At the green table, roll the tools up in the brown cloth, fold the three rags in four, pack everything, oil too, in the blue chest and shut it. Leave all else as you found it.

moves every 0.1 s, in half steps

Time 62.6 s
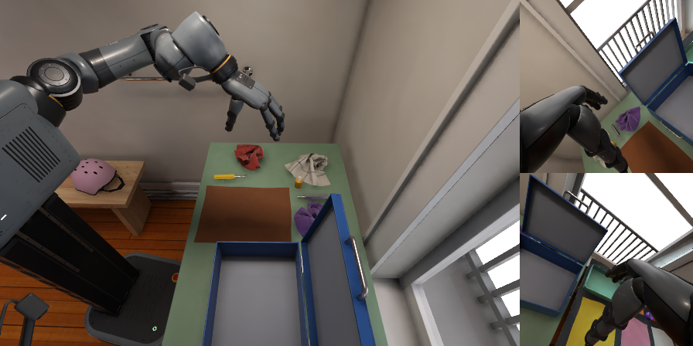C549 R459611246500600500598500478096t517487622i529606624m506607625r482607621e355572212 L495599369499600500402499522096t517513622i529394624m506393625r482393621e422579447

hold
B500500503
B500500510
B501500521
L500500503 B501500532
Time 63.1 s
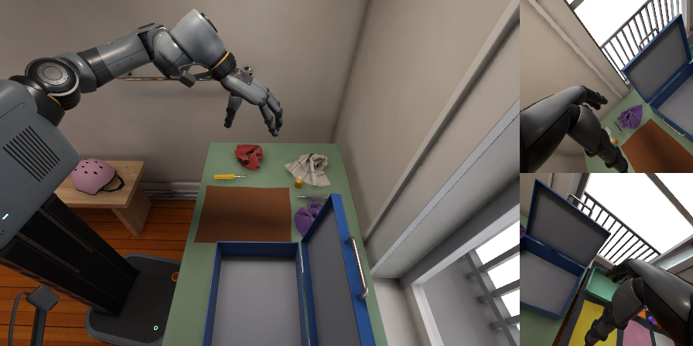C549 R462611250500600500598500482096t517487622i529606624m506607625r482607621e359572212 L493599374499600500402499518096t517513622i529394624m506393625r482393621e420579449

B502500542
R502500506 B502500550
L500500503 B502500557
L500500503 B502500564
R498498501 B502500570
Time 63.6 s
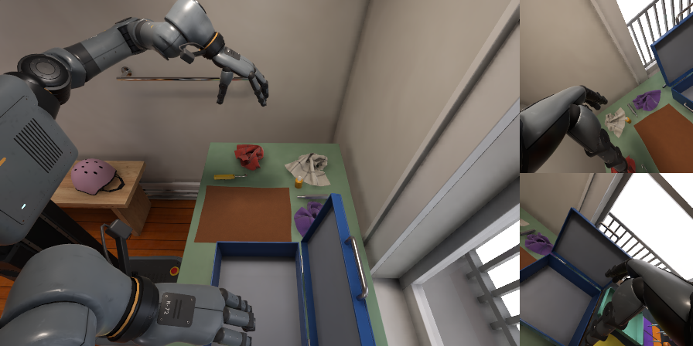C549 R480611277500600500600500502096t517487622i529606624m506607625r482607621e384572217 L485599405499600500400499498096t517513622i529394623m506393625r482393621e399578462

L497500503 B503500575
B503500579
R501500502 B503500582
B503500583
B503500582
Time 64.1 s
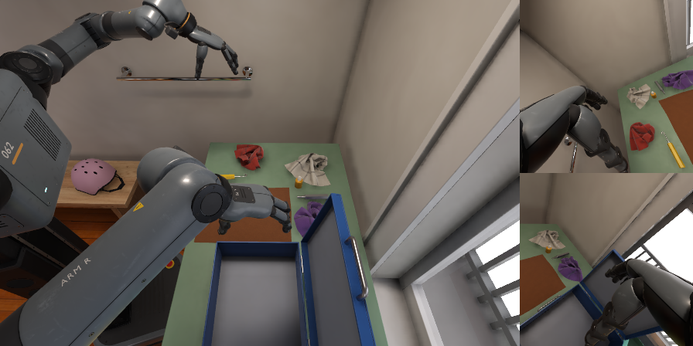C549 R495611320500600500595500532096t517487622i529606623m506607625r482607621e421572235 L462599444499600499405499469096t517513622i529394623m506393625r482393621e363578473

B503500581
B503500578
B503500574
B502500569
B502500563
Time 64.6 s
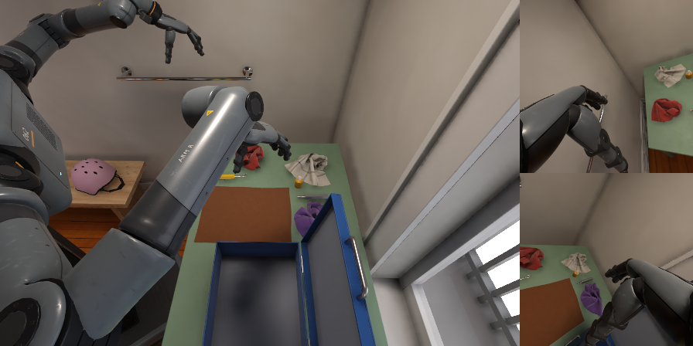C549 R497611363500600500583500556096t517487622i529606623m506607625r482607621e449572261 L431599473500600499417499444096t517513622i529394623m506393625r482393621e327578473

B502500554
L502498499 B502500545
R500500497 B502500536
R502500496 L503500497 B501500528
R502500496 B501500518
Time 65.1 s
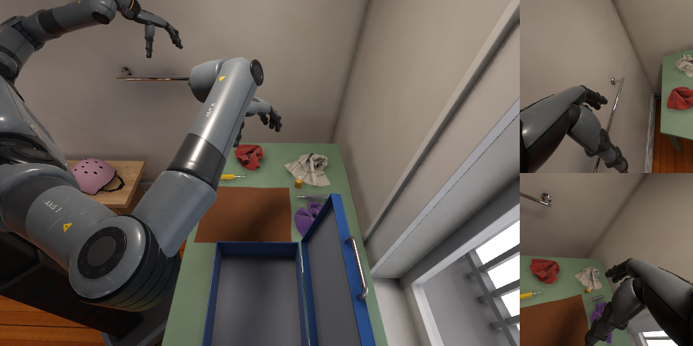C549 R493611384500600500573500568096t517487622i529606623m506607625r482607621e462572279 L412599484500600499426499432096t517513622i529394624m506393625r482393621e307578469

R501500494 L502500496
B508500501
B521500499
B536500499
B547500500
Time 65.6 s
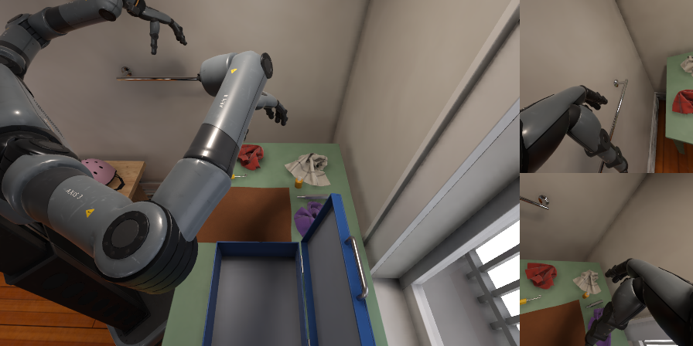C549 R500610390501600501573499568096t517487622i529606624m506607625r482607621e468572285 L418598490500600500427500432096t517513622i529394623m506393625r482393621e312579474

L510508512 B553500501
B552500501
B545500500
R492494494 B533500500
B518500500
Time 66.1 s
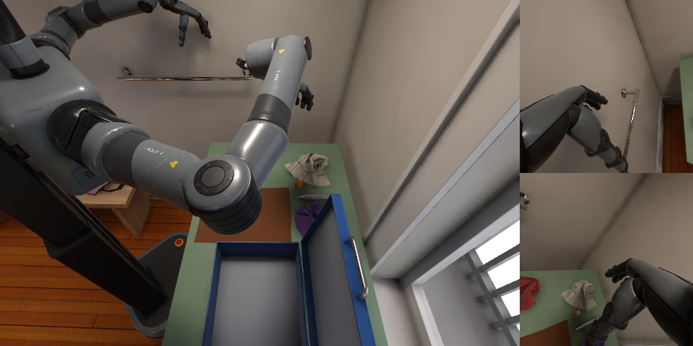C549 R518612408500600500573500568096t517487622i529606623m506607625r482607621e486572302 L437599508499600499427499432096t517513622i529394623m506393625r482393621e330579491

B505500497
B501500488
B501500476
R502500496 L503500497 B501500463
B502500452
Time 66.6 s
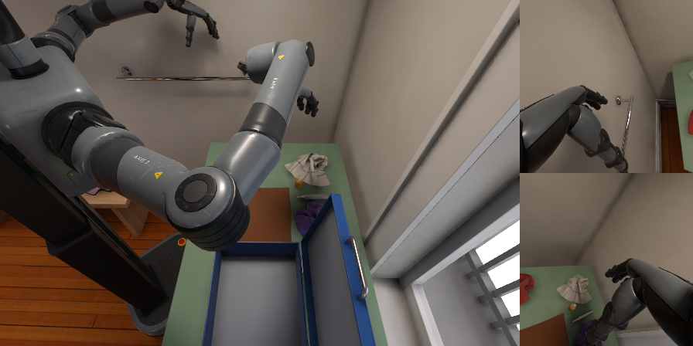C549 R521611397501600500578500562096t517487622i529606623m506607625r482607621e484572297 L447599502500600499422499438096t517513622i529394623m506393625r482393621e339579494

L507500499 B503500443
R502500496 L503498497 B504500437
B504500430
B504500425
B504500422
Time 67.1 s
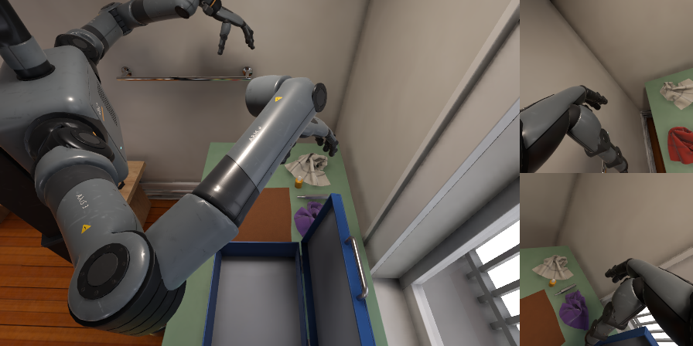C549 R525611360500600500591500541096t517487622i529606623m506607625r482607621e465572273 L481599480500600499409499459096t517513622i529394623m506393625r482393621e372579500

B504500421
R499500498 B504500420
L499498498 B504500421
B504500425
B504500431
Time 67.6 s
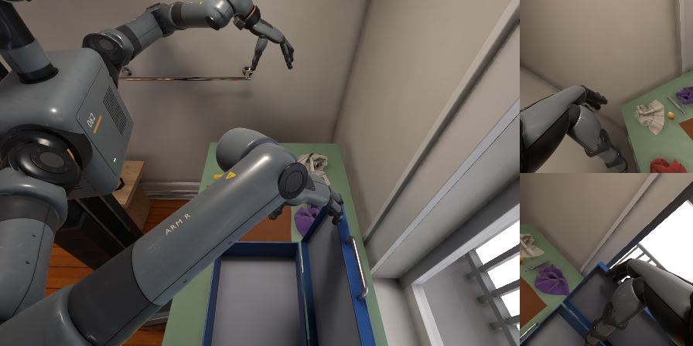C549 R519611318500600500599500513096t517487622i529606623m506607625r482607621e436571252 L510599446499600499401499487096t517513622i529394623m506393625r482393621e412579496

B503500438
B503500447
R500498503 B503500456
L498500504 B502500468
B501500479
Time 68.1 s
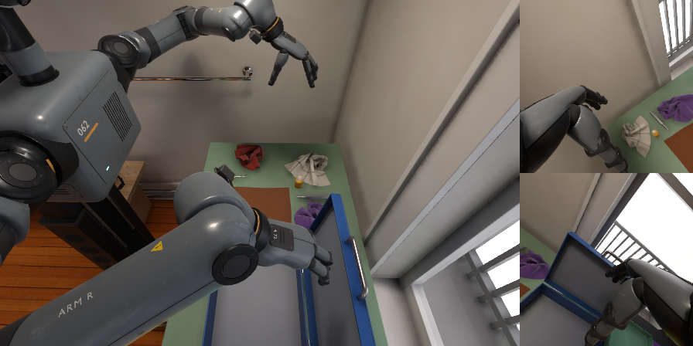C549 R510611295500600500600500497096t517487622i529606623m506607625r482607621e415571243 L523599422499600500400499504096t517513622i529394623m506393625r482393621e437579487

R501500504 B500500490
L498500504
hold
hold
hold
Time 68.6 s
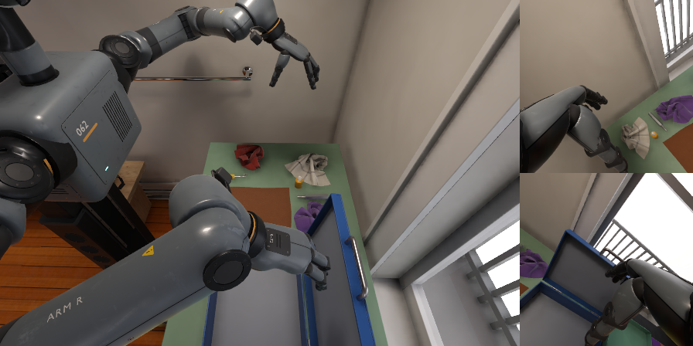C549 R509611294500600500600500495096t517487622i529606623m506607625r482607621e413572243 L523599422499600499400499505096t517513622i529394623m506393625r482393621e438579486

R500500500
hold
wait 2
R500506500 L500506500
R500518500e500518500 L500518500e500518500
R500532500e500536500 L500532500e500536500
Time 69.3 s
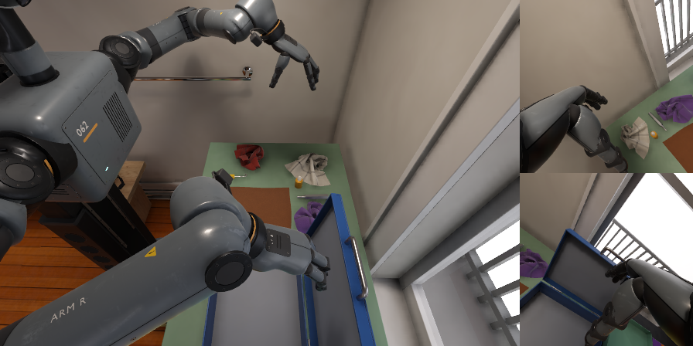C549 R509613294500600500600500496096t517487622i529606623m506607625r482607621e413573243 L523601422499600499400499505096t517513622i529394623m506393625r482393621e438580486

R500544500e500546500 L500544500e500546500
R502554499e499546498 L500552500e497548503
R500548500e500538500 L500548500e498540501
R498540501e500536500 L500540500e498536501
R498534501e500536500 L498534501e500536500
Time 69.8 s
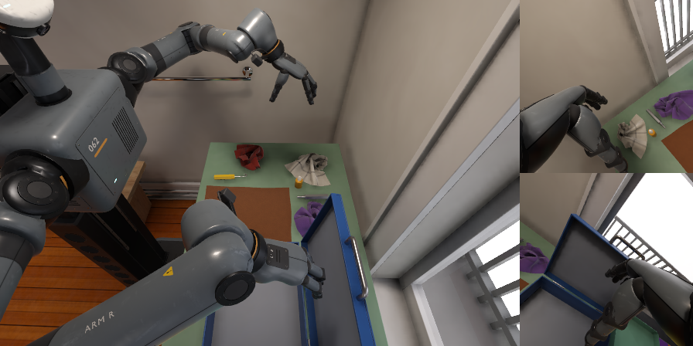C549 R509625294500600500600500496096t517487622i529606623m506607625r482607621e413584243 L523613422499600499400499505096t517513622i529394623m506393625r482393621e438591486

R500536500e500538500 L499536498e500536500
R500540500e500540500 L500540500e500540500
R500540500e500542500 L500540500e500542500
R500540500e500542500 L500540500e500542500
R499540498e500542500 L500540500e500542500
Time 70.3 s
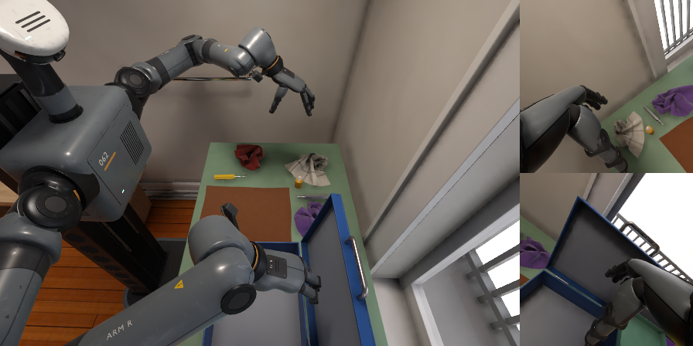C549 R509636294500600500600500496096t517487622i529606623m506607625r482607621e413595243 L523624422499600499400499505096t517513622i529394623m506393625r482393621e438602486

R499534498e500538500 L500536500e500538500
R500524500e500532500 L500524500e502532499
Re500520500 Le503516500
hold
hold
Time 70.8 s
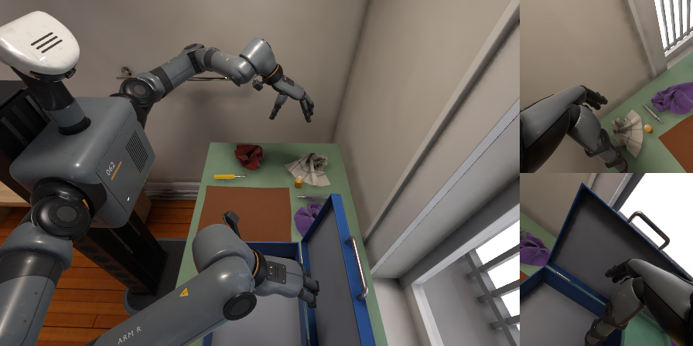C549 R509641294500600500600500496096t517487622i529606623m506607625r482607621e413602243 L523629422499600499400499505096t517513622i529394623m506393625r482393621e438608486

hold
hold
R500502500 L502504499500502500500t500497501i500503501m500503500r500503500
L503508497500504500500t500492502i499508501m500509500r501509500
L505512496500508500500t500489501i499511501m500512500r501512500
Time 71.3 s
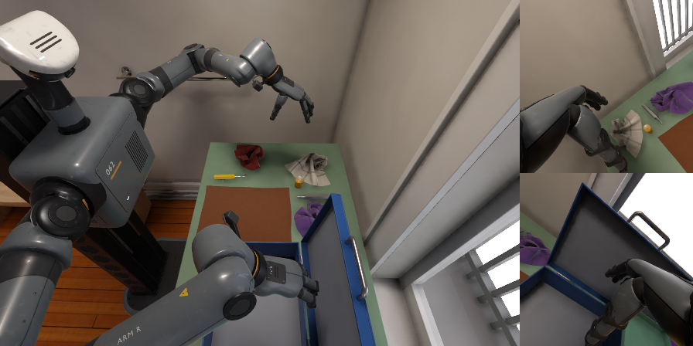C549 R509641294500600500600500496096t517487622i529606623m506607625r482607621e413602243 L523629421499600499400499506095t517509623i529398625m506397625r482397621e438609486

L506516492502512499500t500489501i499512500m500512500r501512500
L509520490503518500500t500489500i499511500m500512500r501512500
L514526488503522500500t500489500i499511500m500512500r501512500
L517532486502524499500t500489500i499512500m500512500r501512500
L517536483502526499500t500489500i499511500m500512500r501512500
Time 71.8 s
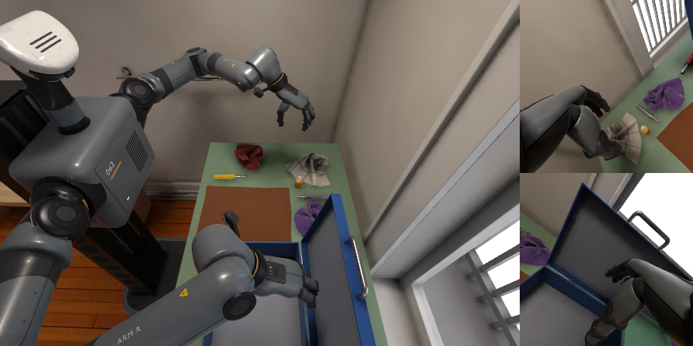C549 R509641294500600500600500496096t517487622i529606623m506607625r482607621e413602243 L526636419500600501403499523058t517491624i527417625m506417625r484417621e440612485

L517538483502528499500t500490500i499512500m500512500r501511500
L519538482502530499500t500491500i500505500m500505500r500505500
L519538482503530497500t500497500r500504500
L519538482503530497500t500492499i499507499m500504499
L519536482502530499500t500499500i500502500m500503500
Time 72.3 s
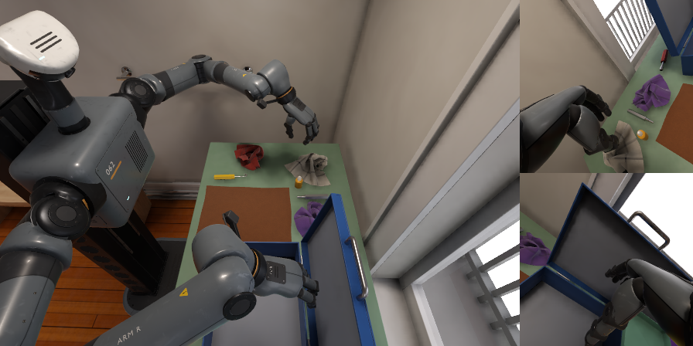C549 R509641294500600500600500496096t517487622i529606623m506607625r482607621e413602243 L531646414502600504413500549036t517480624i526428625m506427624r485428621e443617483

L519538482502530499500t500496500i500503500m500501500
L519538482503528497500t499500500i500498500m500500501
L518536485503528497500
L517536483502530499500
L519538482500530497500
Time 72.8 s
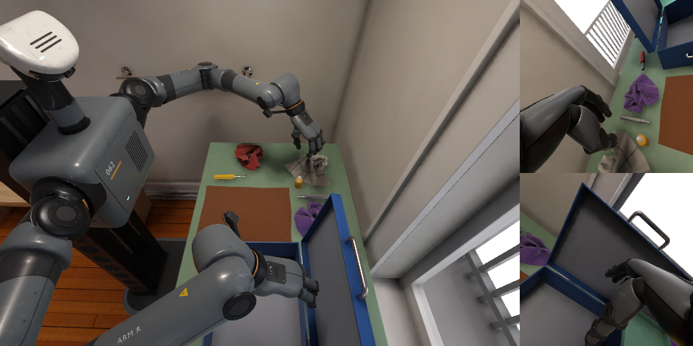C549 R509641294500600500600500496096t517487622i529606623m506607625r482607621e413602243 L536656409504600505429499571032t516477624i526429624m506429625r485429621e448622478

L520538483502530496500m500500499
L518538485503530497500t501500500
L517536483502530499500
L519538482500530497500
L519538482500528497500
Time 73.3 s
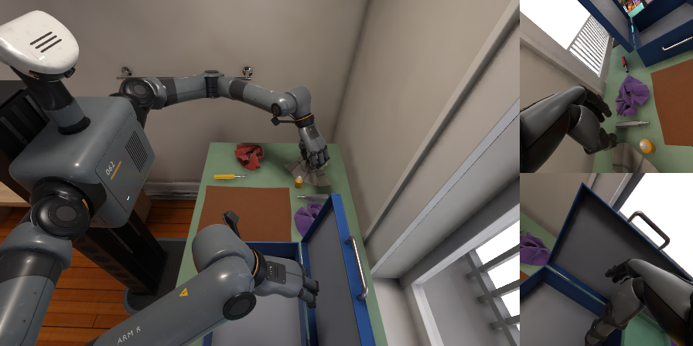C549 R509641294500600500600500496096t517487622i529606623m506607625r482607621e413602243 L542666404508600504452500588032t517478624i526429624m506429624r485429621e453627472

L517538483502528496500
L517536483502530496500
L518536485500530497500
L520536483500530497500
L518536485500528497500
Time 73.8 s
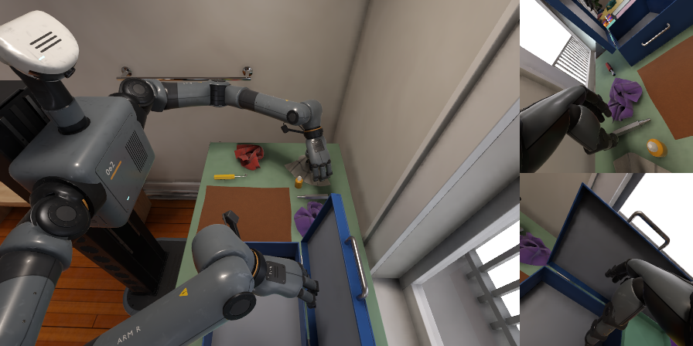C549 R509641294500600500600500496096t517487622i529606623m506607625r482607621e413602243 L547676400511599502478500598032t517478624i526429624m506429624r485429621e460631462

L517532486500526497500
L513528487500522497500
L511522488502518499500
L509518492502514499500
L507512496500510497500
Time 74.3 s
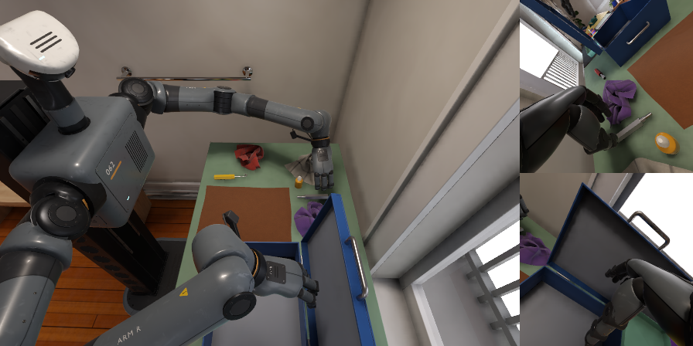C549 R509641294500600500600500496096t517487622i529606623m506607625r482607621e413602243 L550684396513599500497500600032t517478624i526429624m506429624r485429621e465632453

L503508497
L502502499500502500500
hold
hold
hold
L500504500
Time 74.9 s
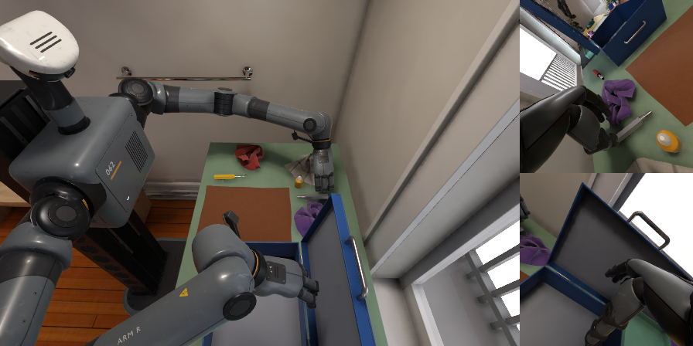C549 R509641294500600500600500496096t517487622i529606623m506607625r482607621e413602243 L551685396514599500500500600032t517478624i526429624m506429624r485429621e465632451

L500506500
L498510501
L498510501
L500512500
L500512500
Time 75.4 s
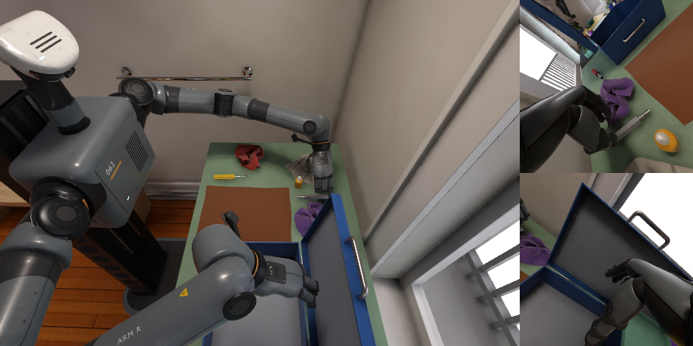C549 R509641294500600500600500496096t517487622i529606623m506607625r482607621e413602243 L551687396514599500500500600032t517478624i526429624m506429624r485429621e465633451

L500512500
L500510500
L497510500
L497512500
L500512500
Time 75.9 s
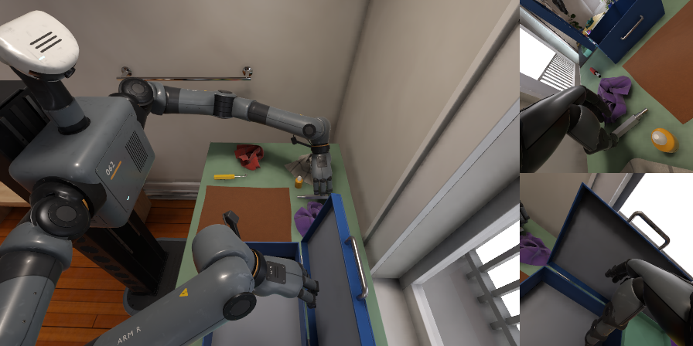C549 R509641294500600500600500496096t517487622i529606623m506607625r482607621e413602243 L550690396514599500500500600032t517478624i526429624m506429624r485429621e465634450

L500510500
L500510500
L500512500
L500512500
L500512500
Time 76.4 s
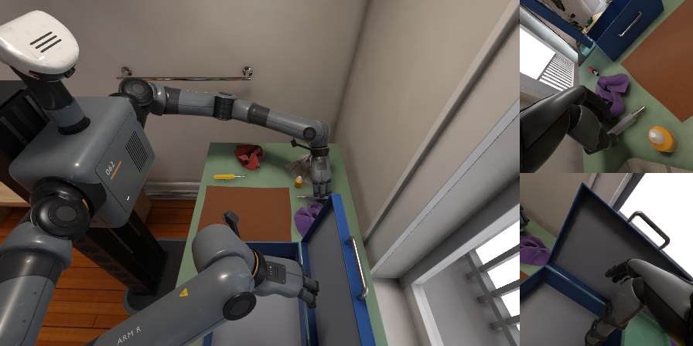C549 R509641294500600500600500496096t517487622i529606623m506607625r482607621e413602243 L551693396514599500500500600032t517478624i526429624m506429624r485429621e465636449

L500510500
L498510501
L498512501
L499512498e500498500
L499512498
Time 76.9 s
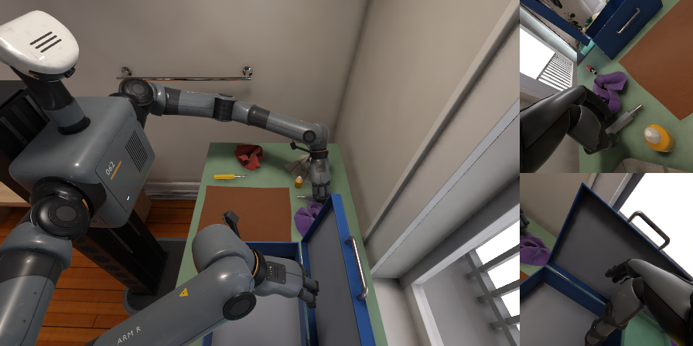C549 R509641294500600500600500496096t517487622i529606623m506607625r482607621e413602243 L550697396514599500500500600032t517478624i526429624m506429624r485429621e465636449

L500510500
L500512500
L500510500
L499510498
L499510498
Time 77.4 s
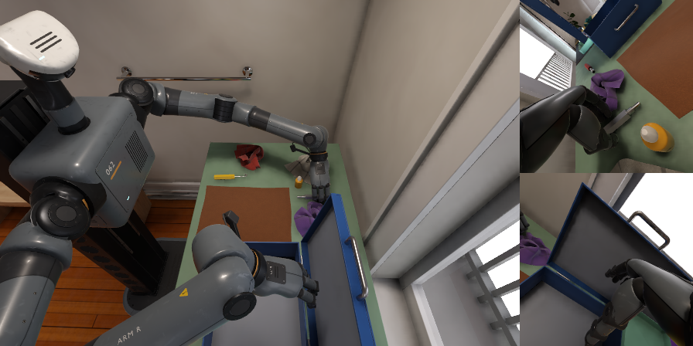C549 R509641294500600500600500496096t517487622i529606623m506607625r482607621e413602243 L550700396514599500500500600032t517478624i526429624m506429624r485429621e465637448

L498510501
hold
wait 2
L500500500
L500502500
L500504497
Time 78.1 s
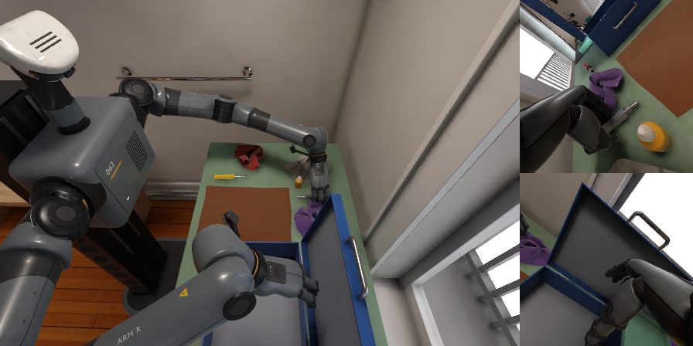C549 R509641294500600500600500496096t517487622i529606623m506607625r482607621e413602243 L550701396514599500500500600032t517478624i526429624m506429624r485429621e465638448

hold
L500502500
L500504500502500499500
hold
L500504500
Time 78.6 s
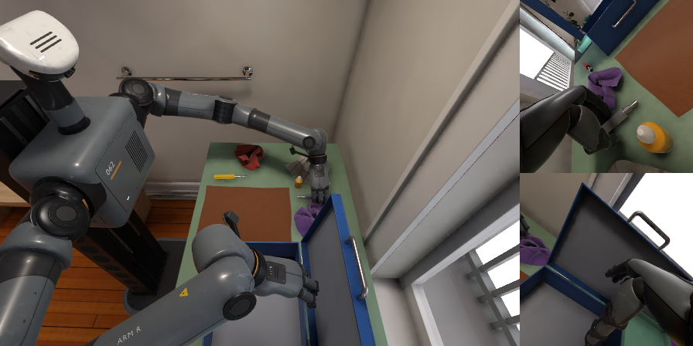C549 R509641294500600500600500496096t517487622i529606623m506607625r482607621e413602243 L550702395514599500500500600032t517478624i526429624m506429624r485429621e465638447

L500504500
hold
hold
hold
Lt500496500i500504500m500504500r500505500
Lt500490500i499509500m500509500r501510500
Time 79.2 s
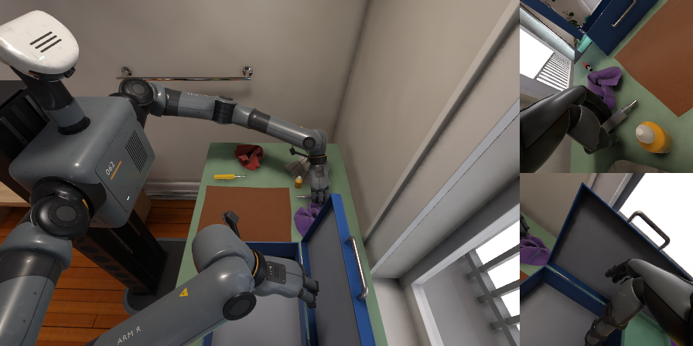C549 R509641294500600500600500496096t517487622i529606623m506607625r482607621e413602243 L550703395514599501500500600028t517475624i526431625m506431624r485431621e465638447

Lt500489500i499511500m500511500r501511500
Lt500496499i500502500m500501500r500504500
Lt501490497i500505498m500501499r500503500
Lt500493497i500503498m500500499
Lt500495499i500503499r500502500
L500498500
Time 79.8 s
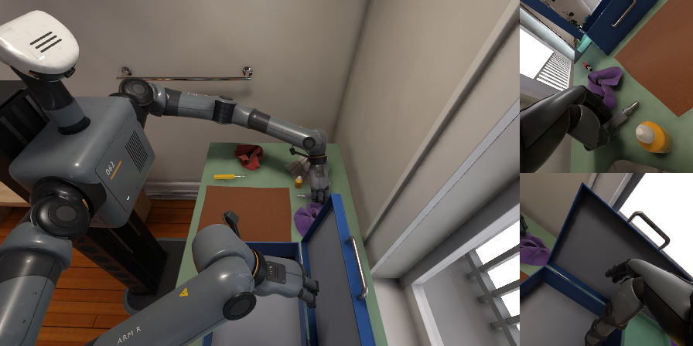C549 R509641294500600500600500496096t517487622i529606623m506607625r482607621e413602243 L550703395514599501500499600015t517468623i525436624m506436624r486440621e465638447

Lr500502499
hold
L500500500498500501500t501496499
Li500503499m500501500
Lr500500501
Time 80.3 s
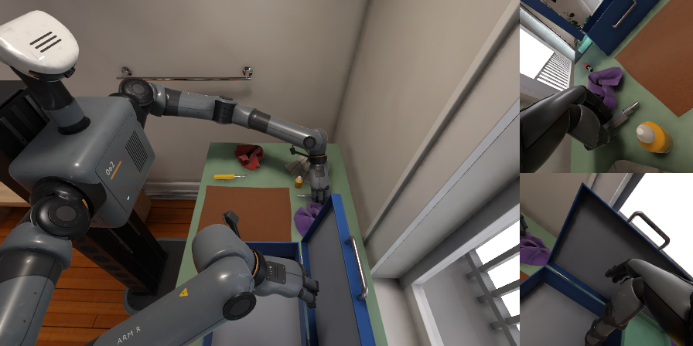C549 R509641294500600500600500496096t517487622i529606623m506607625r482607621e413602243 L550702395514599500500500600015t517468623i525436624m506437624r486441621e465638447

Lr500500501
Li500503500r500501500
L500500500
hold
Lt501495499m500501500r500502499
hold
L500498500i500503499r500501500
L500494500m500501500
L500490500
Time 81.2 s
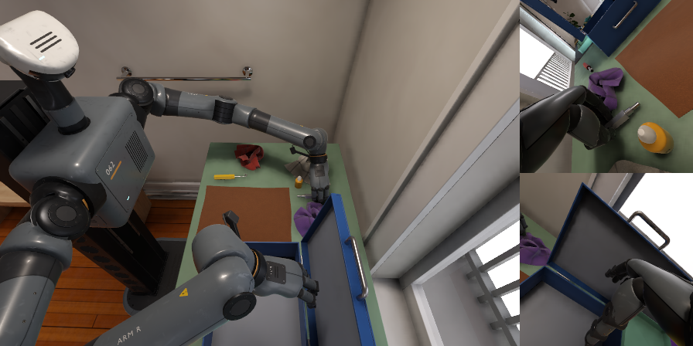C549 R509641294500600500600500496096t517487622i529606623m506607625r482607621e413602243 L550701395514599500500500600011t517466623i525438624m506438624r486442621e465638447

L500484500t500496499r500501499
L500480500i500502500m500501500r500501499
L500480500t500498500i500502500r500501500
L498482501t500497500i500502500m500501500r500499500
L497486500t499502502i500501501m500503501
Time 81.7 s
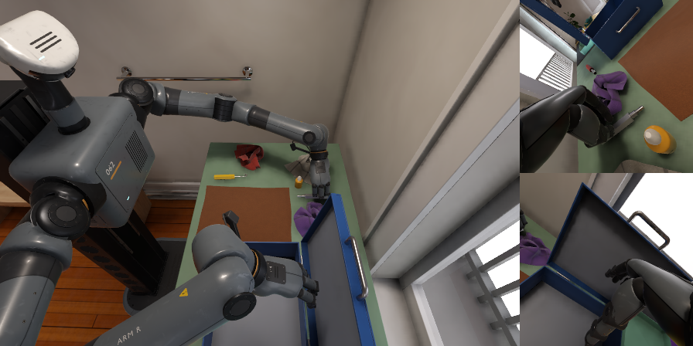C549 R509641294500600500600500496096t517487622i529606623m506607625r482607621e413602243 L550697395514599500500500600005t518462622i525441624m506439624r486442620e465636449

Lt500499500i500501500m500501500r500499500
Lt501489496i499507498m500504498
Lt500498500i500501500m500501500
Lt499503501i500498501m500499501r500499501
L500500500498500504500t499511502i501492501m500494501r500494501
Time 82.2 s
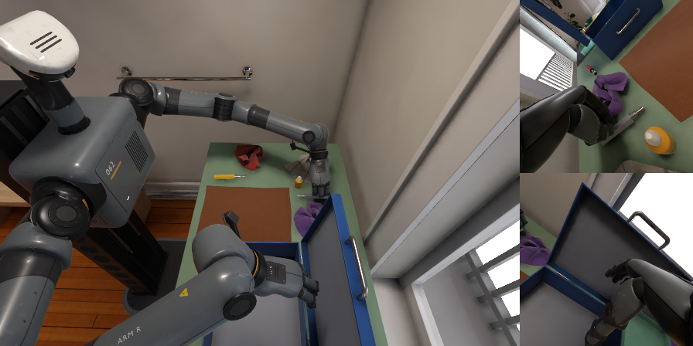C549 R509641294500600500600500496096t517487622i529606623m506607625r482607621e413602243 L550696395513599500500500600003t517461623i524442624m506441625r486441621e464636449

L503500500498500507500t500515501i501488500m500490500r499490500
L504502499496500508500t500514501i501489500m500489500r499490500
L504502499498500510500m500493500r499493500
L504502502498500510500
L503500500498500510500
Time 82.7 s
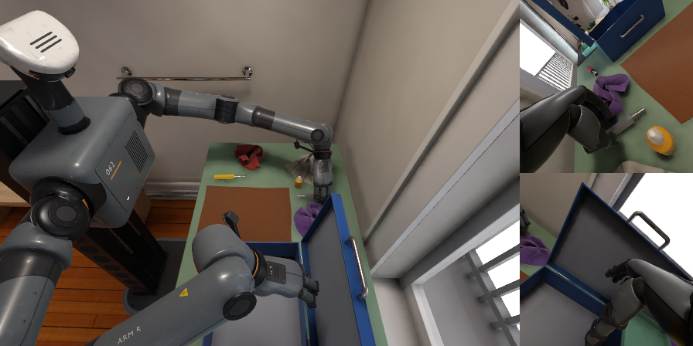C549 R509641294500600500600500496096t517487622i529606623m506607625r482607621e413602243 L551697395505600497500503600030t517476624i526430625m506430624r485429621e467635443

L501502502498500507500
L502500499498500504500
L500500500500500503500
hold
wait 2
L500502500
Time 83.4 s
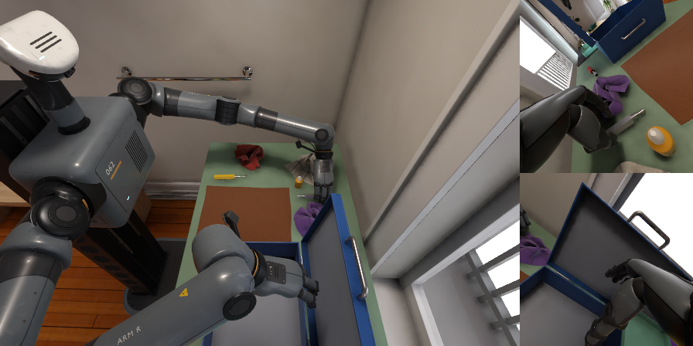C549 R509641294500600500600500496096t517487622i529606623m506607625r482607621e413602243 L551697395502600496500504600030t517476624i526430625m506430624r485429621e469633439

L500506500
L500508500
L500508500
L500508500
L498508501
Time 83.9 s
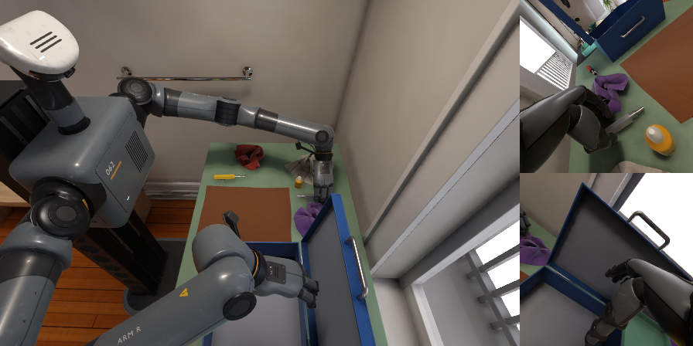C549 R509641294500600500600500496096t517487622i529606623m506607625r482607621e413602243 L551699395502600497500503600030t517476624i526430625m506430624r485429621e469634438

L498510501
L500510500
L500508500
L500508500
L500510500
